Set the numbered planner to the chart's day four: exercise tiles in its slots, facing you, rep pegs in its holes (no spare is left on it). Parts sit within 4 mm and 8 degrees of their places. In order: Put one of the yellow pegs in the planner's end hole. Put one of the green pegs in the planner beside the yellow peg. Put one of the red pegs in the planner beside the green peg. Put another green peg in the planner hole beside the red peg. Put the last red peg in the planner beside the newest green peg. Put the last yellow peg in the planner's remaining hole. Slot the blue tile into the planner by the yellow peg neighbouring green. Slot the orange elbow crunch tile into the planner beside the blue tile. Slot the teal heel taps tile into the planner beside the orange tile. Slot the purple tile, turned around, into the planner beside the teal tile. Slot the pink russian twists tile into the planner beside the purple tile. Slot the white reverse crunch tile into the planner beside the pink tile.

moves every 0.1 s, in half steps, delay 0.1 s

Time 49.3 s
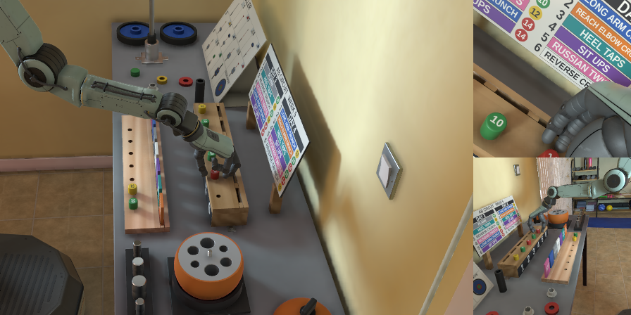C539 R508785592502600500599498512040t519526649i531586650m508586650r486549576e394712596

Rr500500503
hold
R500494500
R500486500
R496474500
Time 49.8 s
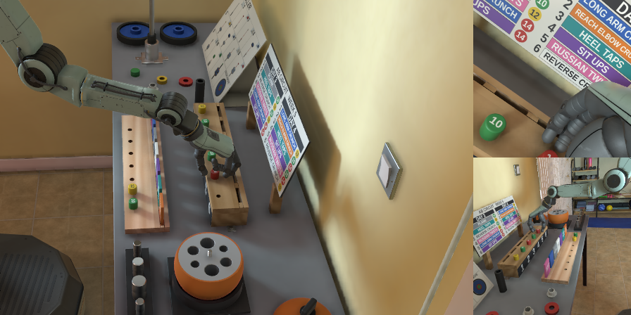C539 R508784592502600500599498512040t520526649i531586650m508586650r486549580e394712596

R490460498
R469458494
R437470491
R413486487
R403496484500498500500
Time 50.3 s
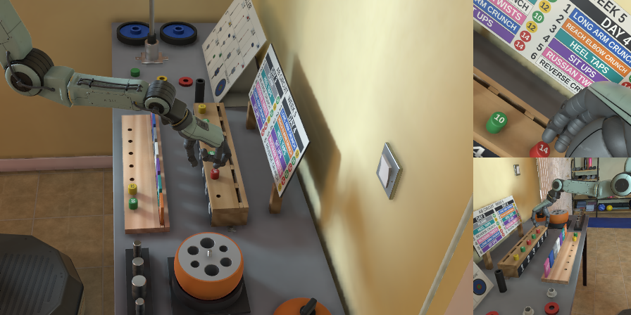C539 R498776590502600500599498512040t520527649i531586650m508586650r486549580e385717597

R401502485
R402504483500498500500
R403504484
R401504485501498502500
R401510485501498502500
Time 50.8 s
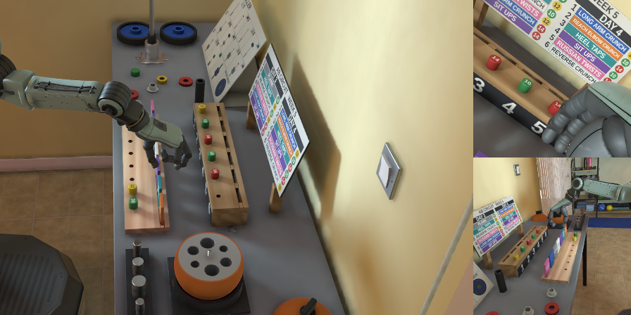C539 R471775586503600500599497514040t520527649i531586650m508586650r486549580e360724600

R405522484500498500500
R424540486500498500500
R453558493
R477558497
R490544498
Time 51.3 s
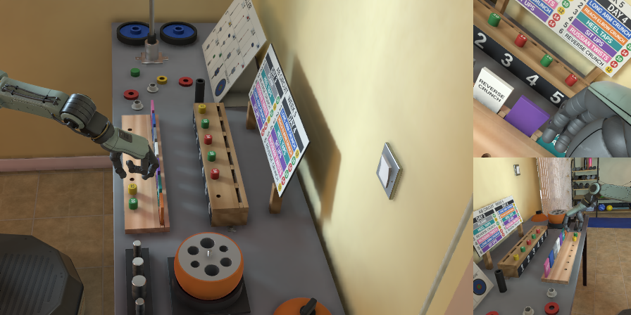C539 R451785583504600501599496515040t520527649i531586650m508586650r486549580e341725606

R497526499
hold
R500500500
hold
hold
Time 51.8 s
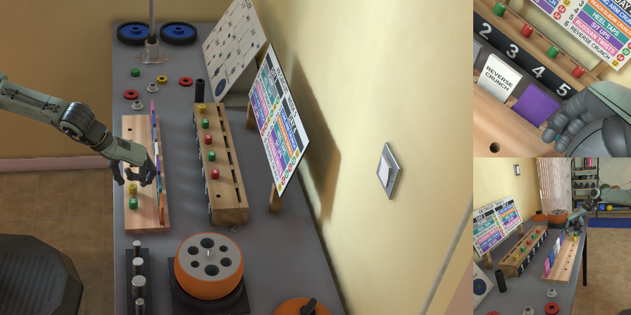C539 R450790582504600500599496515040t520527649i531586650m508586650r486549580e341725606

R500510500t500503500i500497500m500497500
R498518501t500505500i500496500m500495500
R498524501i500496500
R500524500t500504500i500496500m501495500
R500518500t500503500i500496500m501495500
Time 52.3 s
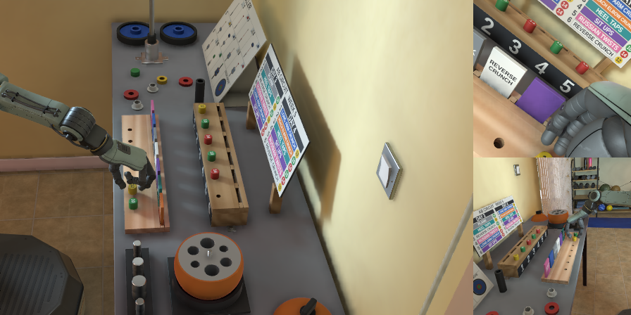C539 R450794582503600500599497515032t520531649i531582650m508581650r486549580e341725606

R500510500t500503500i500496500m500495500
R500506500t500504500i500496500m500495500
Ri500496500m500495500
Rt499504500i500496500m500495500
Rt499501500i500496500m500495500
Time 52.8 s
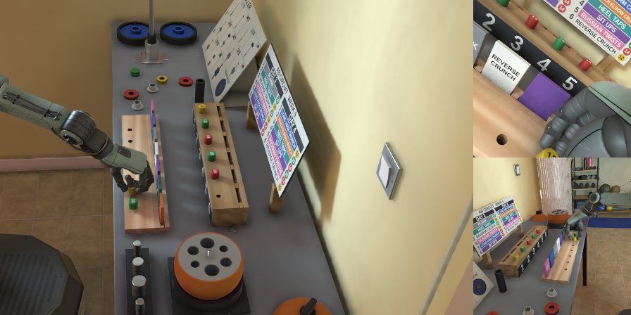C539 R450796582503600500599497515021t520535649i531576650m508574650r486549580e342725606

Rt499499500i500496500m500501500
Ri500495500
Ri500495500m500501499
R500498500t501508498i499498499m500495498r500500499
R500488500t502514497i499497498m499492498r500500496
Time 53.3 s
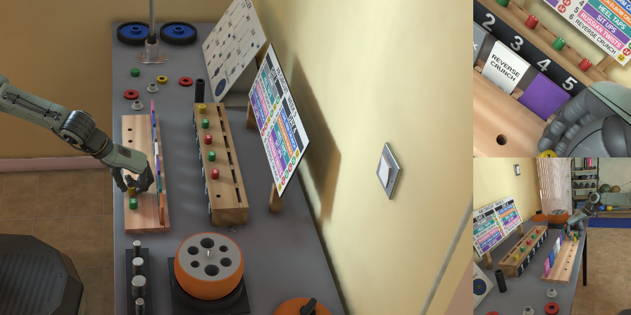C539 R450796582503600500599497515020t519534649i531571650m508574650r486549580e341725606

R498478501t502511498i499498499m499495499
R500462500t501511497i499496498m500495498r500500496
R504446500t501512497i499494498m500494498r500500497
R516428497t500513496m500493497r500500497
R534418493t501514496i499493498r500501497
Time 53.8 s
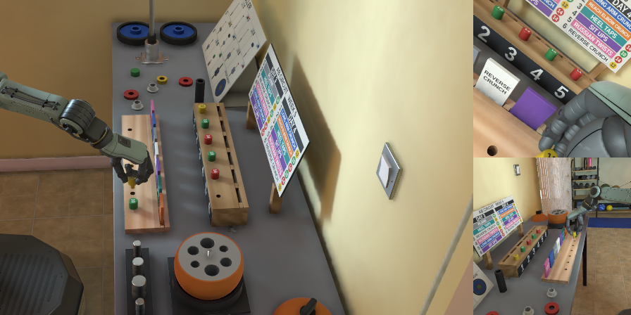C539 R451786582504600500599496515017t520536649i531572650m508572650r486549574e341725606

R563430489t501516496i499492498m499492497r500501497
R585452484t501517495i499492497m499491496r500501497
R599476482t501518495i499491497r500501497
R604492482m500491496r500501497
R606498481r500501498
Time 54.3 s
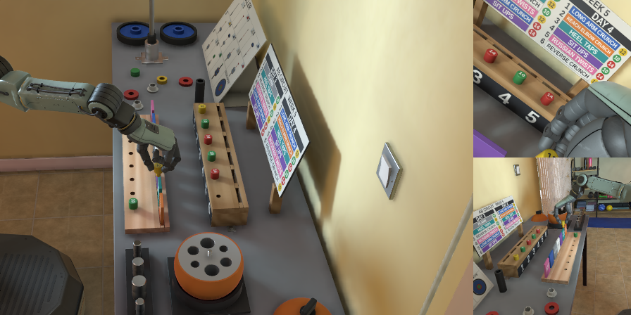C539 R472772579503600500599497515016t520537648i531572649m508572650r486550569e358724600

R603498480r500501498
R603498480
R601500481
R593506482
R581510485
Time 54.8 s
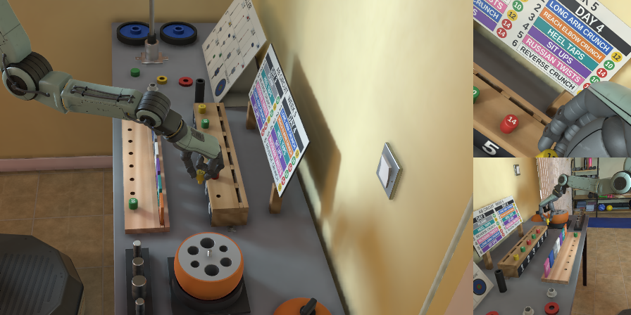C539 R501772573502600501599497515016t520537649i531572649m508572650r486551567e386716591

R555516491
R528520494
R510514498
R502504499
hold
